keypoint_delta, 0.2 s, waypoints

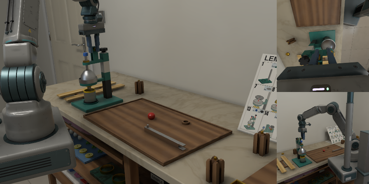R -217 209 1363, 0 100 1, -79 1 -62, 26. Camera 486, -2 30 95, 100 6 0

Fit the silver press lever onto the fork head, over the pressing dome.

R509489488500501499500500499
